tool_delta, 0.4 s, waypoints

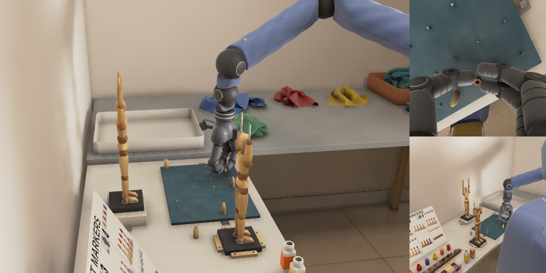R 68 682 1344, -2 100 0, 49 1 87, 3, tips 0 -14 158, 15 9 159, -15 15 160. Camera 709, 1 39 92, 100 -2 0

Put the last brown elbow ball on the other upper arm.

R473457425499500503497t500502499i500499500m500496499
